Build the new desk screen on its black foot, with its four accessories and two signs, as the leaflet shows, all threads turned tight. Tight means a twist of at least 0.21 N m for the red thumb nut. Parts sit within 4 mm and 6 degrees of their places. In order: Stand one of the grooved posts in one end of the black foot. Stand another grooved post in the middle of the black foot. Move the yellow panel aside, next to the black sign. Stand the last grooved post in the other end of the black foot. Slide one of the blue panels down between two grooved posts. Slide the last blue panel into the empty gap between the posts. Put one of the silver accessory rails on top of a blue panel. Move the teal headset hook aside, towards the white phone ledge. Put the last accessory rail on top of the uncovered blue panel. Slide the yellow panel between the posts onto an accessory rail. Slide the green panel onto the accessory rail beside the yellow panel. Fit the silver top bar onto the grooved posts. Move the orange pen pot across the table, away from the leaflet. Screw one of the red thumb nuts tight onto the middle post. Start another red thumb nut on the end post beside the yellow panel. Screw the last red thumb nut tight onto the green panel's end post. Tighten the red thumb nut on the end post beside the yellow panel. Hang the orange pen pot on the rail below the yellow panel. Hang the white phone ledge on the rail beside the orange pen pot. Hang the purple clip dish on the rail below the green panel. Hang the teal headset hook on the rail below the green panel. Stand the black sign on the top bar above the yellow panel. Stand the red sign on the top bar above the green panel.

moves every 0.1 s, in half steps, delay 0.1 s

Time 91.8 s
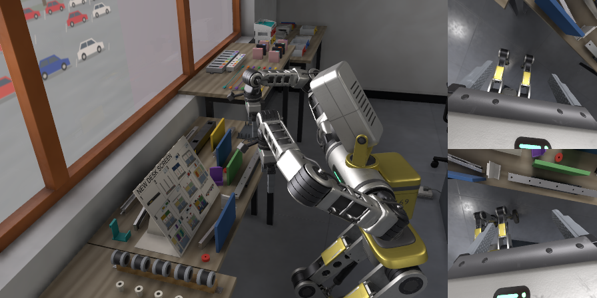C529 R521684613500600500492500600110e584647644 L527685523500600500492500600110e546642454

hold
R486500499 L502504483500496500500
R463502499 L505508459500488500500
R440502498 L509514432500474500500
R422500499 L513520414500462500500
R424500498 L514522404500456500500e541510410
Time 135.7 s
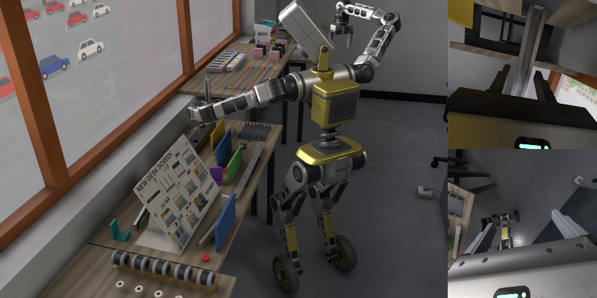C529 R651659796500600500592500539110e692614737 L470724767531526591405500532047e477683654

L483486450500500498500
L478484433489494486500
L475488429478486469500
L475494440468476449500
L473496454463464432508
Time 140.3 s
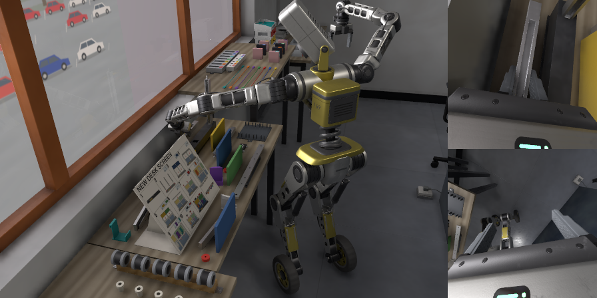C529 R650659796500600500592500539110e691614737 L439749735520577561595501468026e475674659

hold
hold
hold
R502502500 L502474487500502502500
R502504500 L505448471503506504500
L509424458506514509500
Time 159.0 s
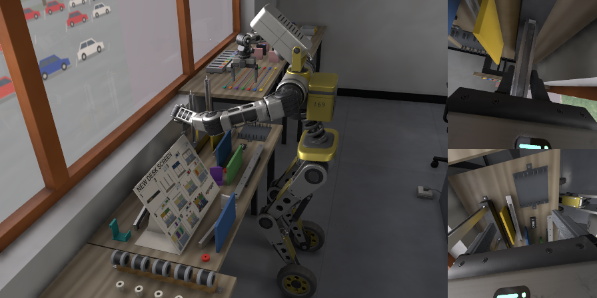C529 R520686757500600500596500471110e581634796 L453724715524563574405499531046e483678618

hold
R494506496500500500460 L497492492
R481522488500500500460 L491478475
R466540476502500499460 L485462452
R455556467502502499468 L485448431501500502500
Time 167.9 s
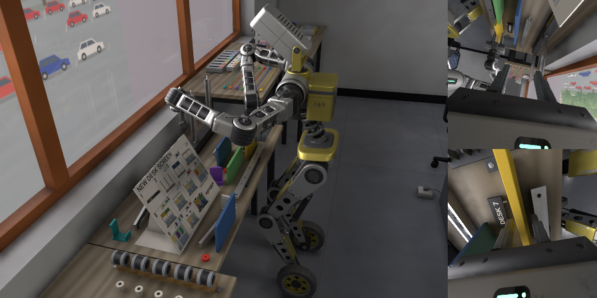C529 R525746704500600500595500468034e526650764 L463674637524564573405500532048e509658562

R501436502e516448509 L535488528491464455500
R502416506 L534484537490450436500
R503412520499500498500 L528486543490442423500
R508422546497500497500 L521488548490444417500
R511432568497502497500 L513494555486446416500
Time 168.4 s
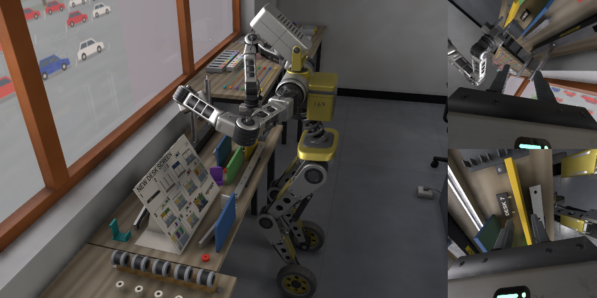C529 R525729706500600499595500468034e533637768 L470671645525557578411546495048e512658560

R513442580497510499500 L506502559480450414500
R514450584499520498500 L501512563475452411500
R513454586501534497500e606494561 L498524566468452414500e461482533
R511456587502542499500e609498551 L497538569461452418500e459476540
R512456589502544499500e608508543 L497550569456452422500
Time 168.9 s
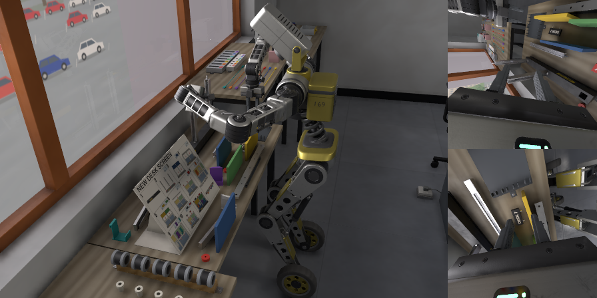C529 R529713727501600497589498454034e560632789 L472673662531551580483586452048e504657566

R510458590504542499500e599522535 L499564570452452428500
R509458592506542498500e591538530 L501574570448452436500
R509460592504538501500e584546522 L505584568448454442500
R505460594504530501500 L508588565450454448500
R504464583504520499500 L511590562454456454500
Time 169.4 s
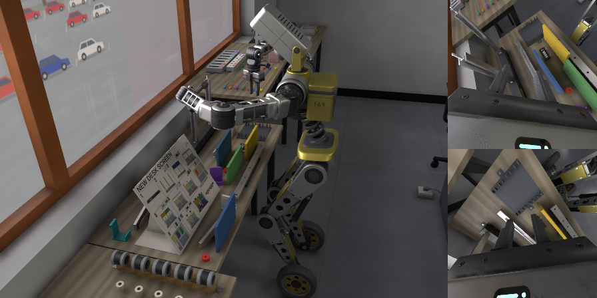C529 R532701751500600498565499424034e587640798 L472691681535564568557543430048e491652583

R503472564 L512592557457458462500
R501482540 L513596555461460467500
R500492517 L517594554466462469500
L520594550470468474500
L520596550474474479500
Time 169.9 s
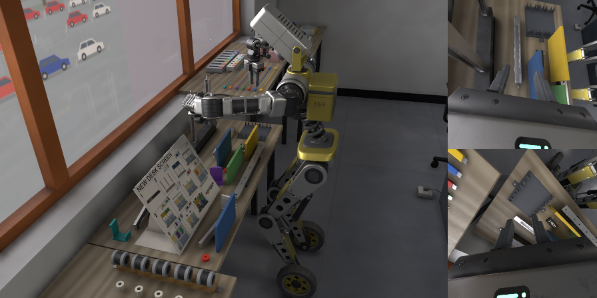C529 R533694766500600500558499419034e596645799 L476717697537575555588492453048e483653604

L522596550480482486500
L523596549489490493500
L521584541495496498500
L518564532
L511540519499500503500
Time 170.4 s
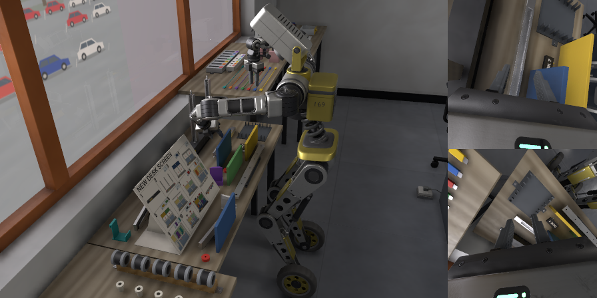C529 R532694766500600500558500419034e596645799 L482743711539579548591474468048e481665624

L505518507
hold
hold
hold
L505512509
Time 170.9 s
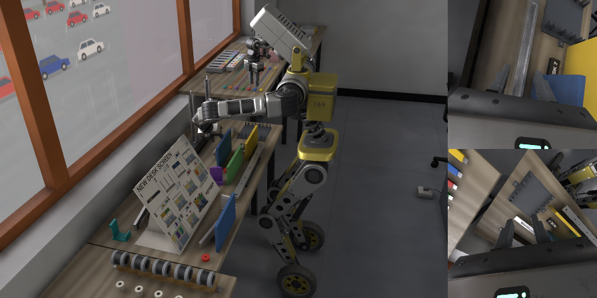C529 R532694766500600500558500419034e596645799 L483748713538580547592475468048e481668628

L512524517
L518532521
L515534520
L514528516
L510520511
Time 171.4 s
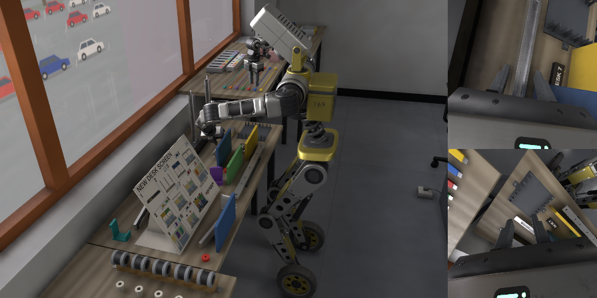C529 R532694766500600500558500419034e596645799 L487755718538580547592475468048e483673632

hold
L501502502
L500500500502500499460
L500500500502500499460
L500500500500500500464
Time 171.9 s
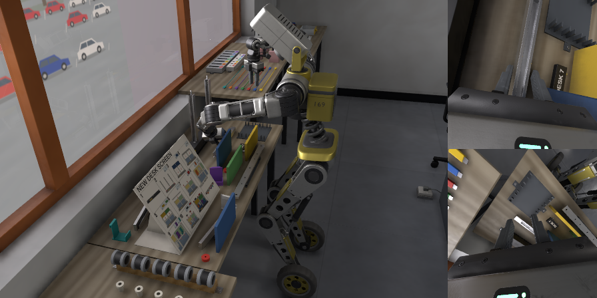C529 R532694766500600500558500419034e596645799 L487757719538579548592475468029e483675634

hold
L504506499
L504496499
L504484499
L501466502
L499454503
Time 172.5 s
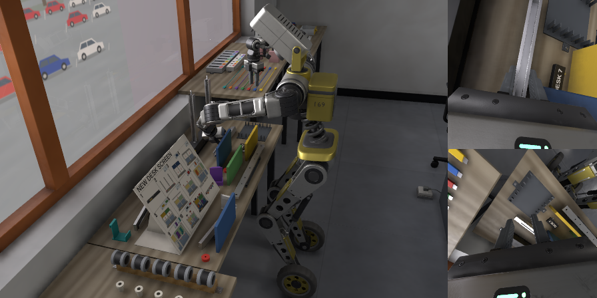C529 R532694766501600500558500419034e596645799 L488755718538580547592475468025e483673633

L500456500
L500464500
L500478500
hold
hold
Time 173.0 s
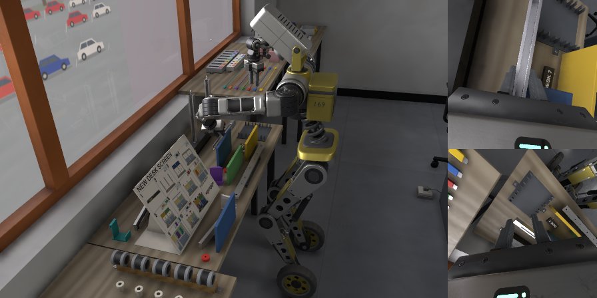C529 R532694766500600500558500419034e596645799 L487746719538580547592475468025e482666632

hold
L501470502503502501500
L501440502506506504500
L498412501508512512500
R500500500 L497398499513520519500
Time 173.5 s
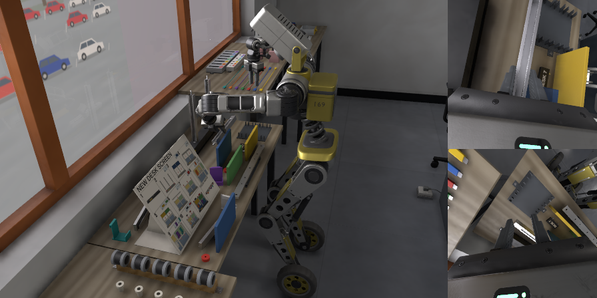C529 R532694766500600500558500419034e596645799 L488737719537580548591479465025e481662630

L492388496515528524500
L488388491516534528500
L482392485517538530500
L478396478519540531500
L474404473520540533500
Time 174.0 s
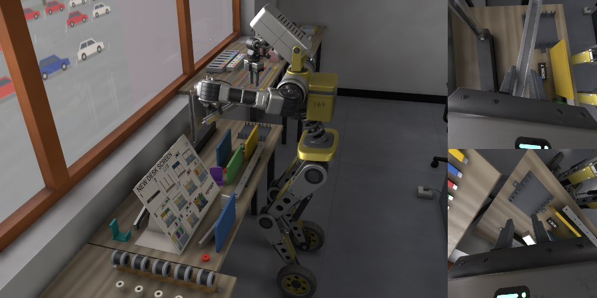C529 R532694766500600500558500419034e596645799 L484708716531582549578508437025e482645623

L470414468519540536500
L467424465517540536500
L463434462517540536500
L463446460517542536500
L460454459517542536500
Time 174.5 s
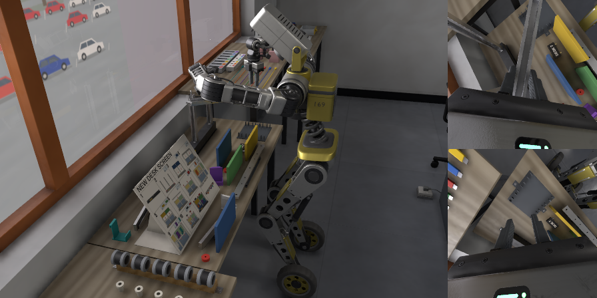C529 R532694766500600500558500419034e596645799 L475687707522583552539541418025e484638610

L456464458517542536500
L456472458518544534500
L458480458518544534500e505514466
L458486459518544534500
L460490459518544534500
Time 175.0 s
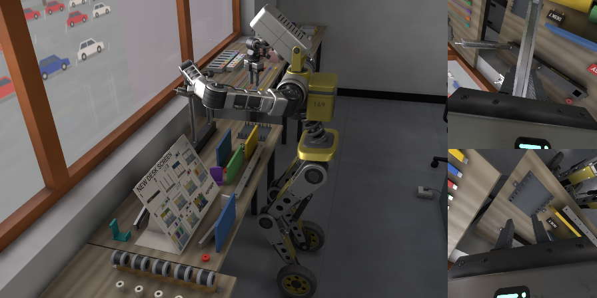C529 R532694766500600500558500419034e596645799 L464679695516581557487559420025e486641600

L460496459519544531500
L461502461521544531500
L463506462521546531500
L463508462521544531500
L464512464521544531500
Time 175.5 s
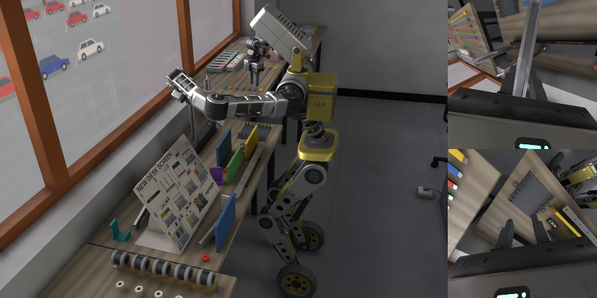C529 R532694766500600500558500419034e596645799 L453679684518575564439559448025e487649593

L466518463524544532500
L466520463524542532500
L468522462524540532500
L470526464524540534500
L470530464525540536500
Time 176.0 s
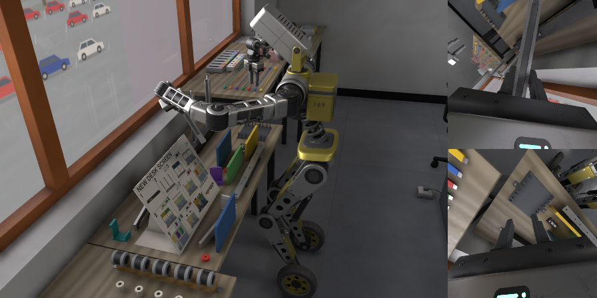C529 R532694766500600500558500419034e596645799 L444685674523566571410542489025e487658590

L471534466525538536500
L473538465523538536500
L475542464523534536500
L476540468519526529500
L482536472511516519500
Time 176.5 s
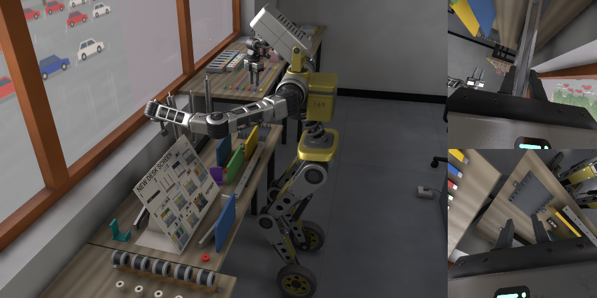C529 R532694766500600500558500419034e596645799 L436695664526558577404508527025e487667591

L491522486506508511500
hold
hold
hold
hold
hold
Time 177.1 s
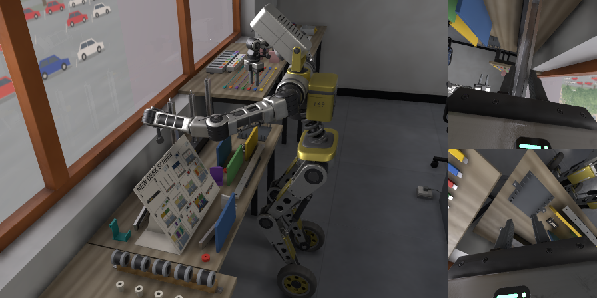C529 R532694766500600500558500419034e596645799 L434700661527557578405500532025e487669592

L499496498500500500500
hold
hold
L501498502
hold
hold
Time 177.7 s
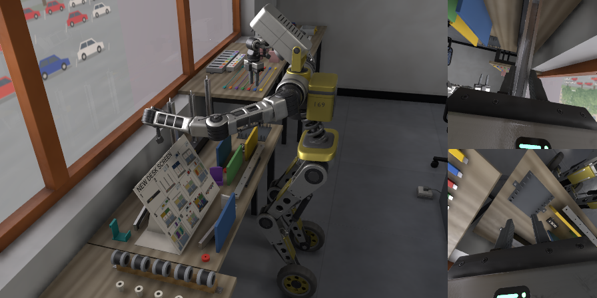C529 R532694766500600500558500419034e596645799 L434699661527557577405500532025e487669592

L501502497
L503508497
L503514497
L502518499
L500526500
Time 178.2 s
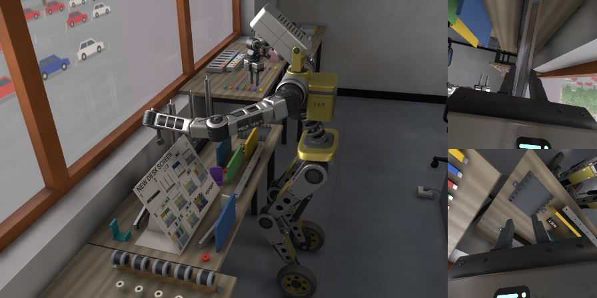C529 R532694766500600500558500419034e596645799 L434701661527557577405500532025e487670592

L500536500e503506501
L500536500e501508504
L500534500
L500528500
L500518500
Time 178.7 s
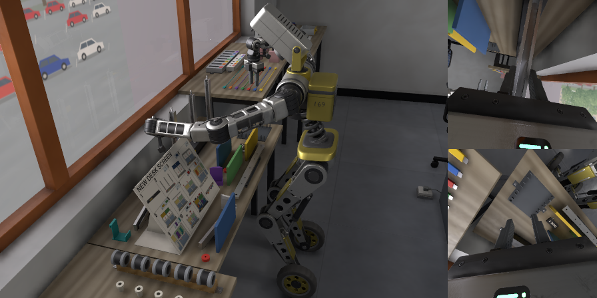C529 R532694766500600500558500419034e596645799 L434711661527557577405500532025e487673593

L502508499
hold
hold
L500504500
L500506500498500501522
hold
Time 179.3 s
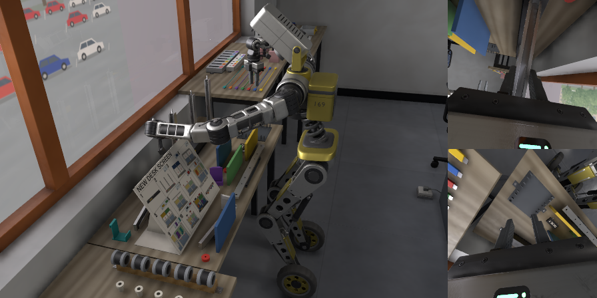C529 R532694766500600500558500419034e596645799 L434712661526557578405500532025e487674593

L500504500
hold
L499496496
L492484477
L486466458
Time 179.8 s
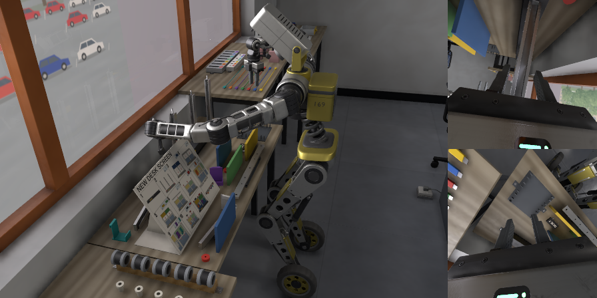C529 R532694766500600500558500419034e596645799 L434712660526558577405500533047e487674593

L479442446
L475422441500500500495
L479412440
L487410439500500500500
L498420429501500502500
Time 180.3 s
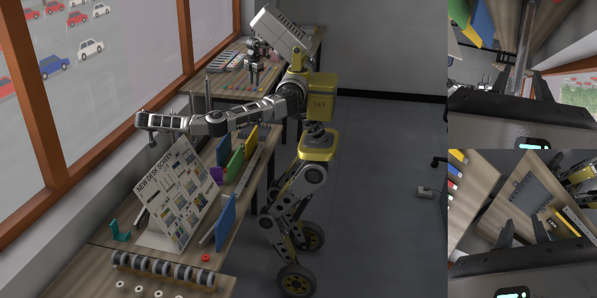C529 R532694766500600500558500419034e596645799 L429693644526558577405499532042e486666593

L512432418
L523450407501500502500
L534470403501500502500
L544490402501500502500
L553504403
